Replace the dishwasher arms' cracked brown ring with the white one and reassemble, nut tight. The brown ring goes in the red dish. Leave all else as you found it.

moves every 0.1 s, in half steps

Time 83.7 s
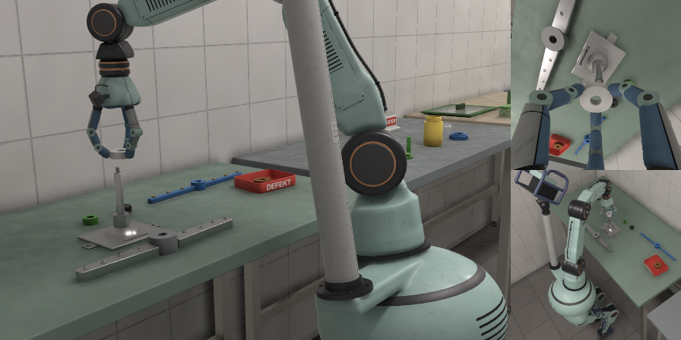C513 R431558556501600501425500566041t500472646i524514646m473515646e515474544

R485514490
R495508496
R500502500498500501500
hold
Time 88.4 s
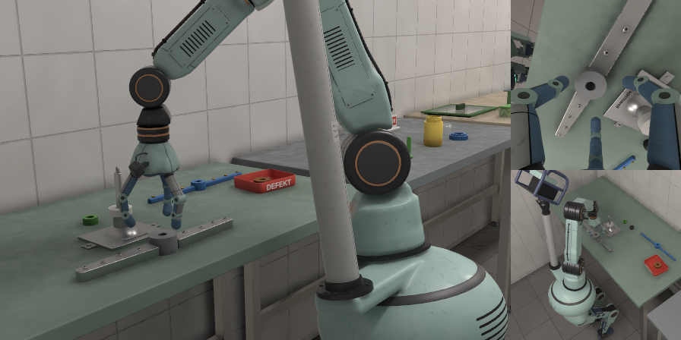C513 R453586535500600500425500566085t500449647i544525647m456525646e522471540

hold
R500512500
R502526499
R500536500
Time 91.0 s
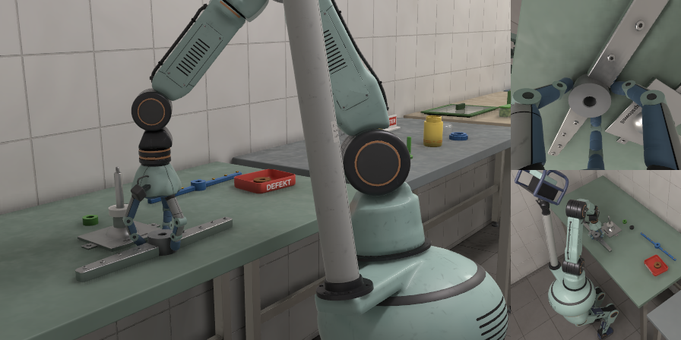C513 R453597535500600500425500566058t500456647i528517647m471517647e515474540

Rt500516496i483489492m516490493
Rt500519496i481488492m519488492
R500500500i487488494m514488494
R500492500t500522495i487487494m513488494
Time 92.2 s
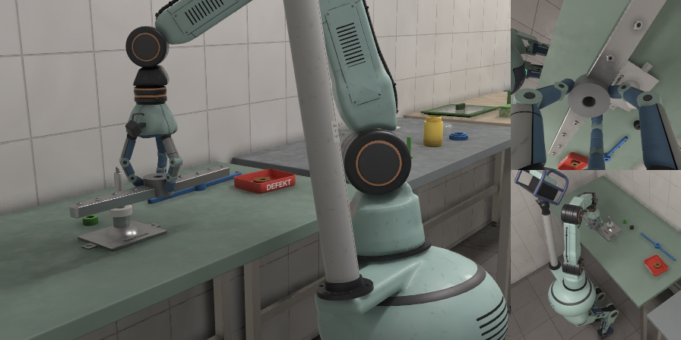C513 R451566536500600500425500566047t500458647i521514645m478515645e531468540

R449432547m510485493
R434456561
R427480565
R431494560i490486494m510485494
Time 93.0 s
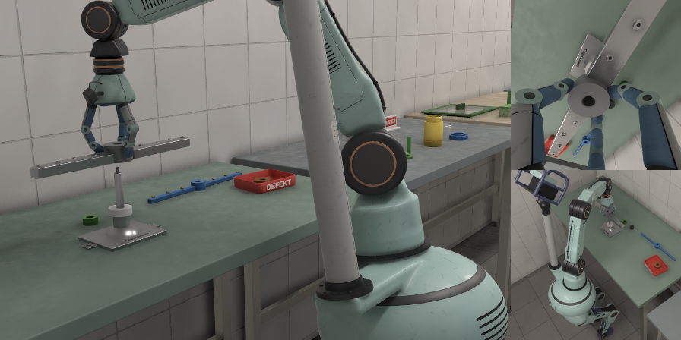C513 R428557557500600500425500566047t500457647i521514645m478514645e512476544

hold
hold
Rt500522494i492486495m508484494
R500498500
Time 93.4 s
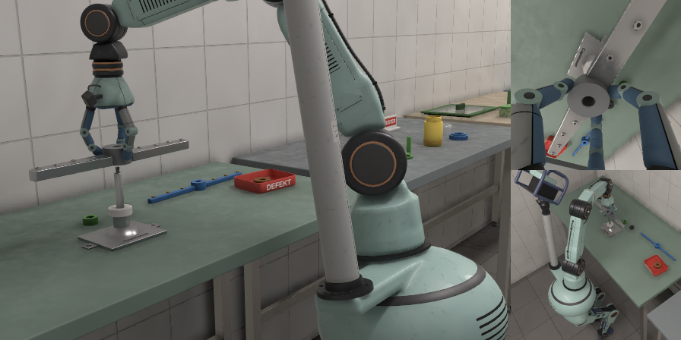C513 R428558557500600500425500566047t500457647i521513645m478514645e512476544

R498504501
R498516501i493486495
R500524500
R500524500
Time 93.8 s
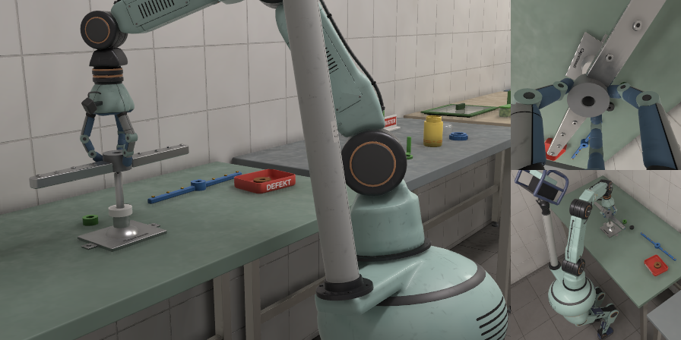C513 R428561557500600500425500566047t500457647i521513645m477514645e511476545

R500524500i494485495m507484494
R500528500
R500536500
R500548500
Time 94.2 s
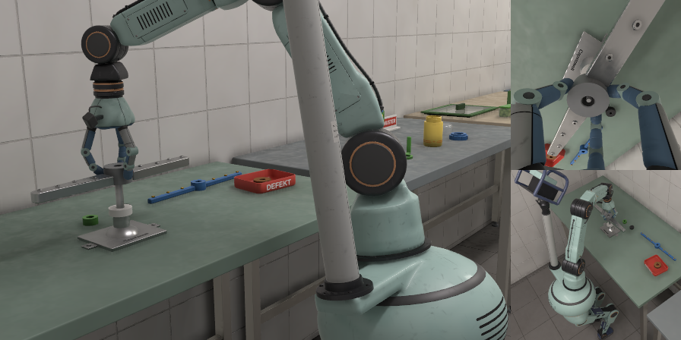C513 R428569557500600500425500566047t500456647i521513645m478513645e509477545

R500554500
R500552500
R500542500
R500532500
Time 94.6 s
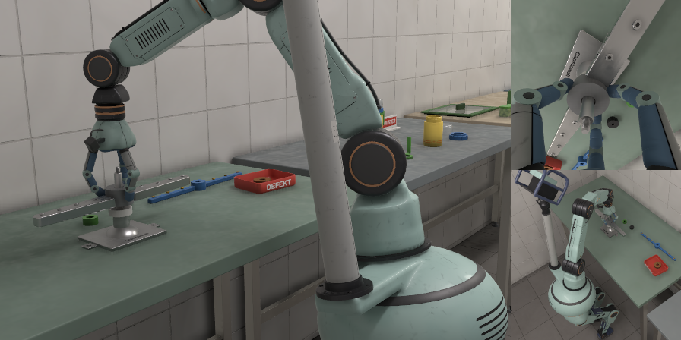C513 R428580557500600500425500566047t500456647i521513645m478513645e506479546

R500518500
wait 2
Rt500517496i494493497m507492497
Rt500506499i499496499m502496499
R500498500t500499500i501500500m499500500
R500494500t500497500i503501500m497501500
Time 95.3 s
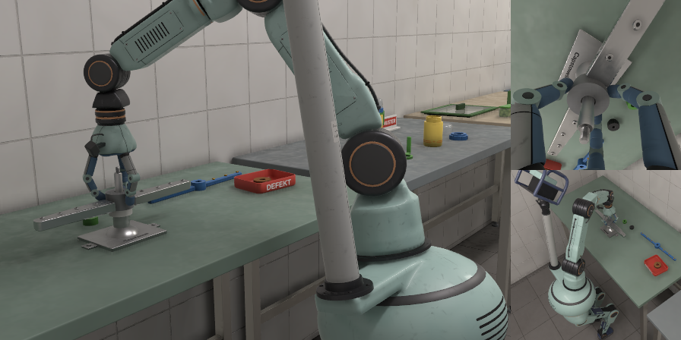C513 R427581557500600500425500566049t500455647i522514645m477514645e505480546

R500482500t500495500i505502500m495502500
R500468500t500486500i523512501m479511501
R500446500t500488500i521511501m480511501
R500430500t500496500i516509501m484509501
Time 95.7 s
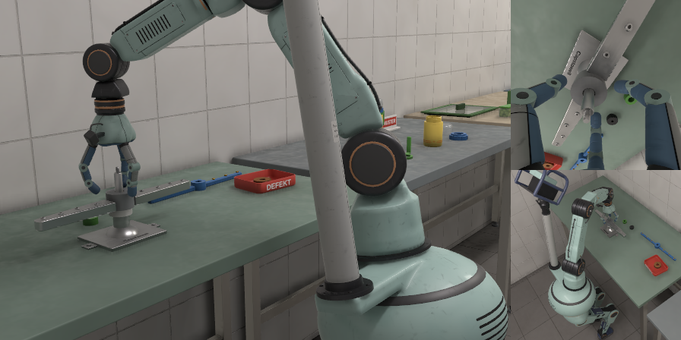C513 R427574557500600500425500566080t500443647i537522647m462522647e507478545

R496424505t500505500
R489434513t500507500m498501500
R474454530
R455476546
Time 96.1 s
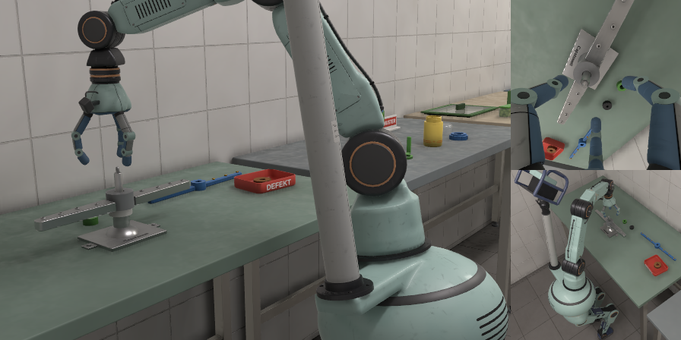C513 R425560560500600500425500566086t500448647i543525647m456526647e508478546

R441498561
R435514567
R440538564
R450562556
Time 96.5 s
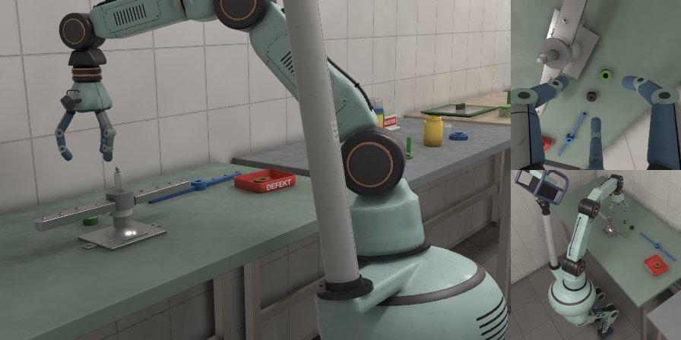C513 R412563574500600499425501566085t500449647i543525647m456526647e495489551

R464584538
R481596519i501500500
R492592507
R498578501
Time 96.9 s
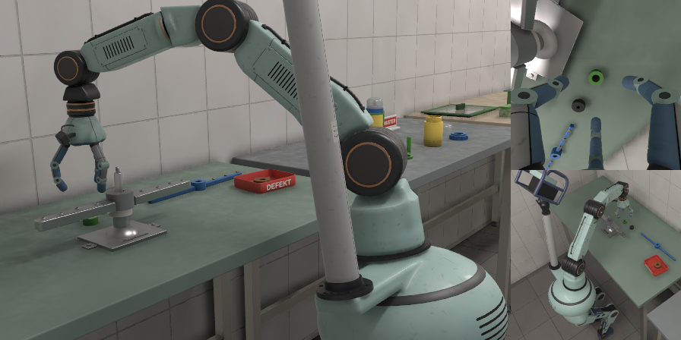C513 R406582579500600499425501566085t500449647i544525647m456526647e487497555

R500558500
R500538500
R502520499
hold
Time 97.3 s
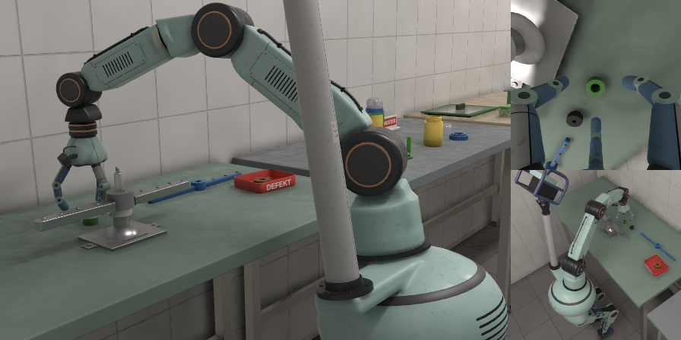C513 R407591579500600500425500566086t500449647i544525647m456526647e485500556

hold
hold
R500510500t500506500i495497500m505497500
R500520500t500512500i489494500m510494500
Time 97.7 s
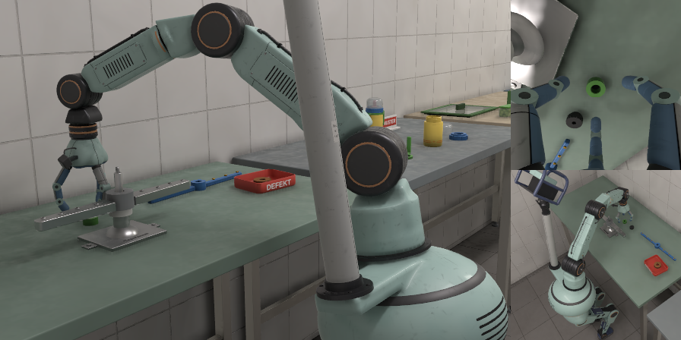C513 R407592579500600500425500566081t500452647i542524647m458524647e485500556

R500528500502500499500t500512500m510494500
R500530500t500502500i497499500m503498500
R500526500t500508498i490494498m511494498
R500520500t500504499i496498499m504498499
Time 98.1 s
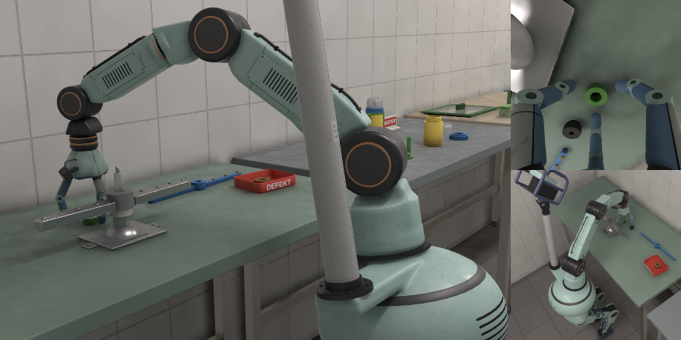C513 R407598579500600501425500566059t500462646i532519646m468519646e484502556

Rt500511498i488493497m512493497
R500504500t500502500i497498500m503498500
Rt500498501i503502501m498501501
hold
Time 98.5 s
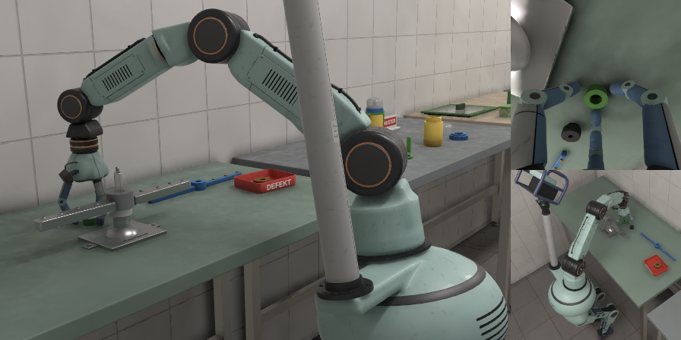C513 R407599579500600500425500566052t500465646i529517646m471517646e483502556

Rt500503501i498499501m502499501
Ri497498500m503498500
Ri496498500m504498500
Rt500505500i496498500m504498500
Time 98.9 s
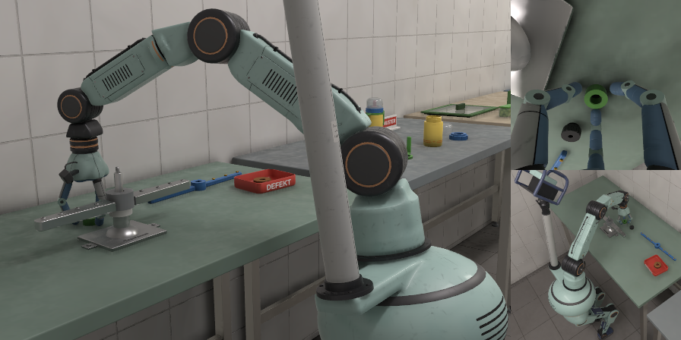C513 R407599579500600500425500566046t500469647i527516646m473516646e483502556

Rt500505500i496498500
Rt500505500i496498500m503498500
Rt500505500i496498500m504498500
Rt500505500i496498500m503498500
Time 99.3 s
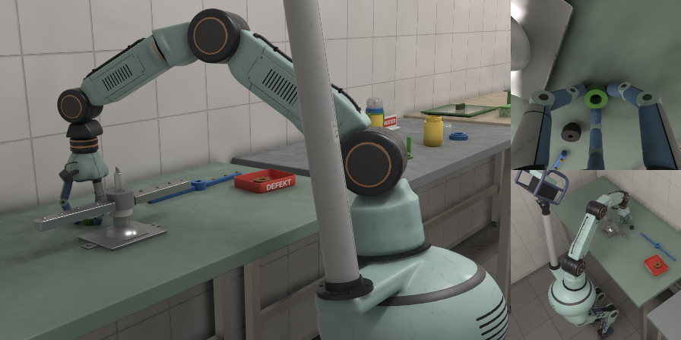C513 R407599579500600500425500566036t500475647i523513646m477513646e483502556

Rt500505500i496498500m503498500
Rt500505500i496498500m504498500
Rt500503500i496497500m504498500
Rt500503499i497498499m503498499
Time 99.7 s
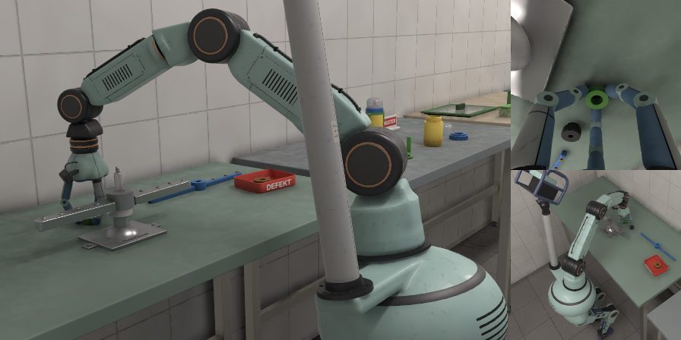C513 R407599579500600500425500566030t500478647i520512647m479512647e483502556

R500500500t500507497i492495496m508495496
Rt500511494i487492493m513492493
R500498500i487492493
R500484500
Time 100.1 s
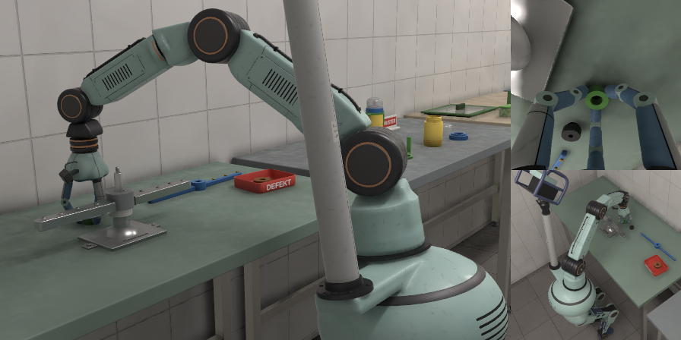C513 R407598579500600500425500566028t500479646i519512646m480511646e483502556

R500466500t500510496
R500444500
R500424500
R500406500
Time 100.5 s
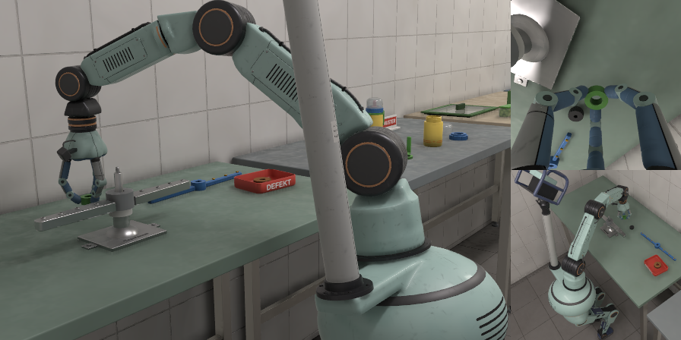C513 R407585579500600501425500566028t500479646i519512646m480511646e486498555

R502398496
R510398489
R520404479
R539422460
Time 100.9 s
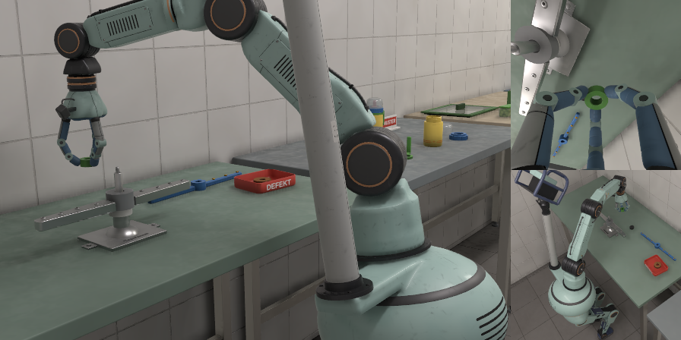C513 R410564576500600501425499566028t500479646i519512646m480511646e492492553

R555444444
R565466433
R566486432
R560498441
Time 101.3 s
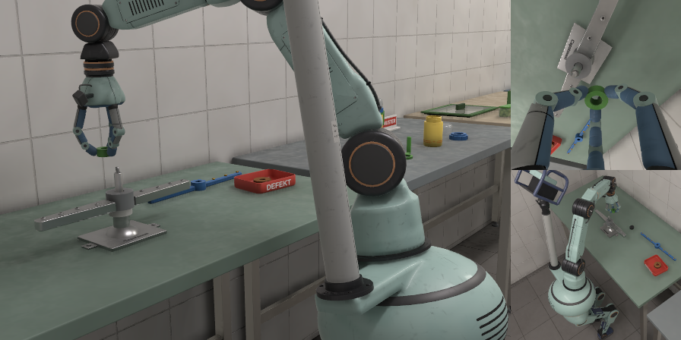C513 R424557562500600501425499566028t500479646i519512646m480511646e506479546

R547502453
R530508468i489492495m513494495
R516514481
R507510491
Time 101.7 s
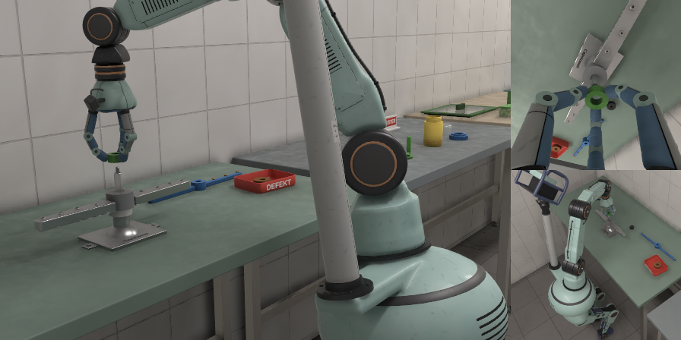C513 R430559555500600501425500566028t500479646i519511646m480511646e513475544

hold
hold
R501512502498500501500
R503522501
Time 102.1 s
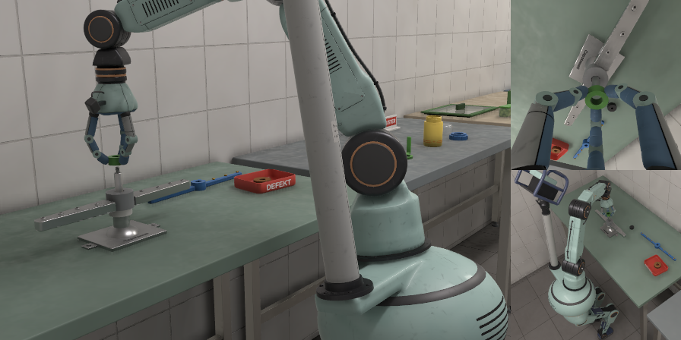C513 R430561555500600500425500566028t500479646i520511646m480512646e513475544

R502526499
R500526500
R500524500
R500526500
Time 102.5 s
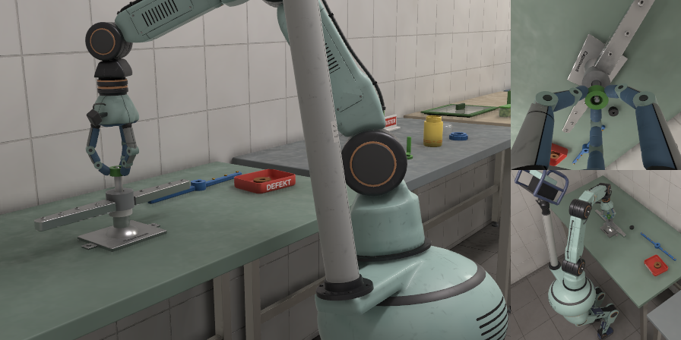C513 R430567555500600500425500566028t500479646i520511646m480512646e512476544

R500534500
R500540500
R500534500
R500524500
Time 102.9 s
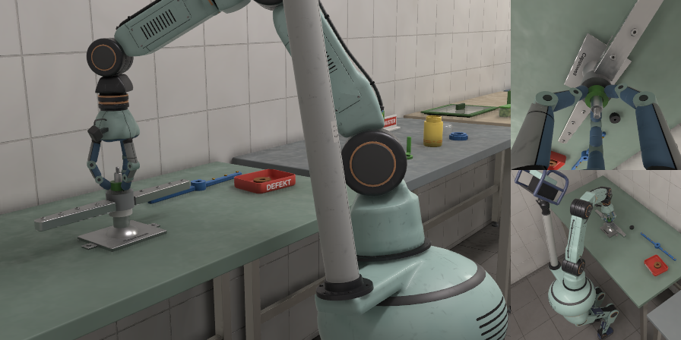C513 R430574555500600500425500566028t500479646i520511646m480512646e510477545

R500512500
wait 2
Rt500508497i491494496m509495496
R500500500t500503499i497498499m503498499
R500498500t500499500i501501500m499501500
R500496500t500497500i503502500m497502500
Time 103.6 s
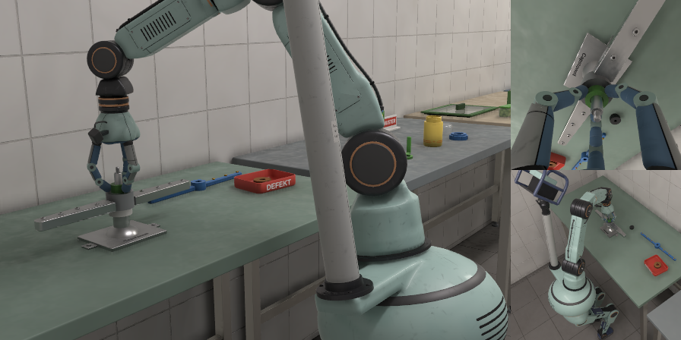C513 R430575555500600500425500566030t500478646i520512646m480512646e509477545

R500482500t500495500i504502500m496502500
R500466500t500482500i514508500m486508500
R501448502t500485500i512507500m488507500
R502436508i509505500m491505500
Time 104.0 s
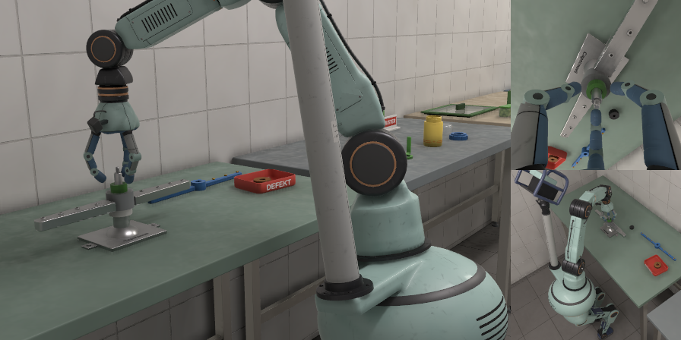C513 R430568556500600500425500566055t500464647i530518647m470518646e512476544

R509446527
R517464551
R524482574
R528494588
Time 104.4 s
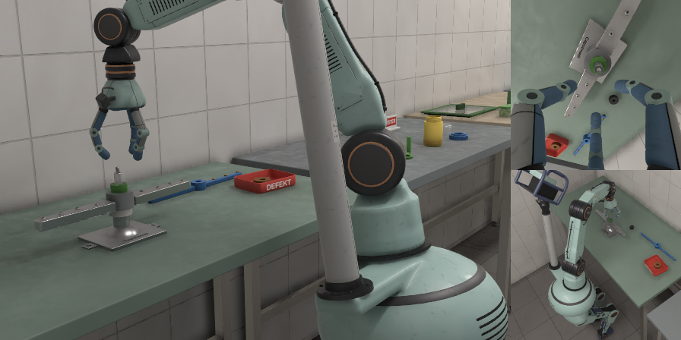C513 R433559566500600500425500566062t500461646i534519646m466520646e515475546

R530500596
R531500598
R532500600
R532500600502498499500
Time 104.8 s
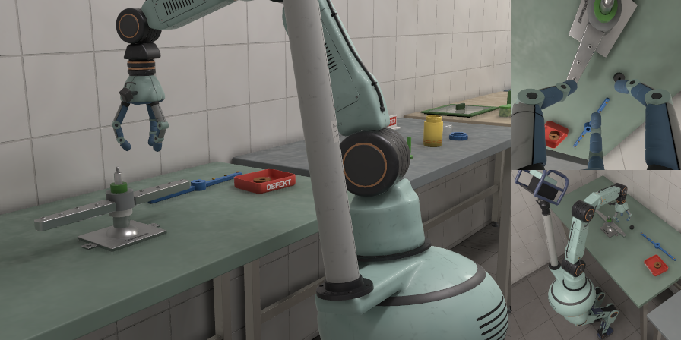C513 R440559587499600499425500566062t500461646i534519646m466520646e517475551

R533500601
R532500600
R533502601
R533502601
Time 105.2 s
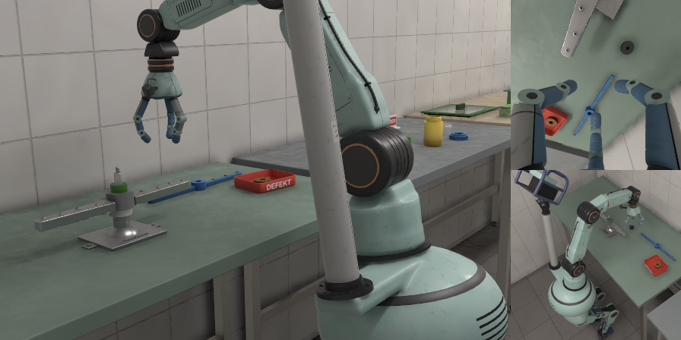C513 R447559609500600499424500565062t500461646i534519646m466520646e515478559

R532500600
R532500600
R532504600
R532510600
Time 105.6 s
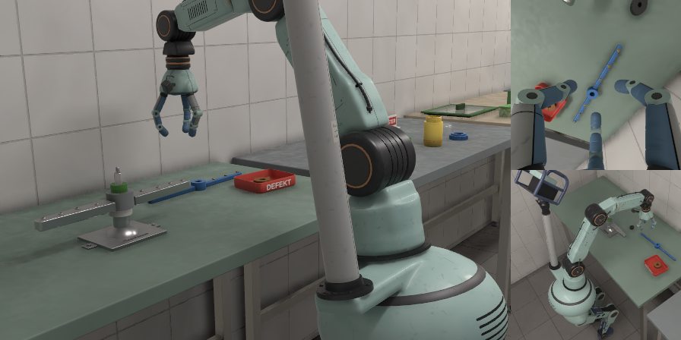C513 R454559630500600499424500565062t500461646i534519646m466520646e513484569

R530530592502498499500
R525552581
R518576557
R511590533
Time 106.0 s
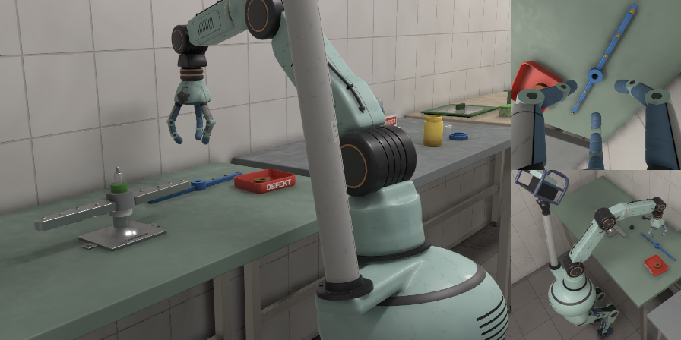C513 R459570648500600499423501564062t500461646i534519646m466520646e511492580

R504592514
R500580504
R500560500
R499540498
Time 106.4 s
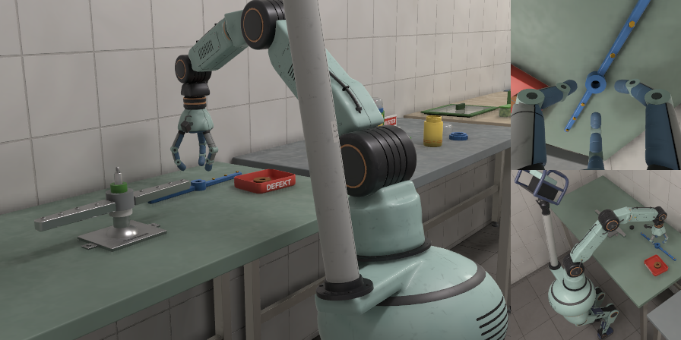C513 R460587649500600499423501564062t500461646i534519646m466520646e509497584

R499518498
hold
R500500500
hold
R500502500
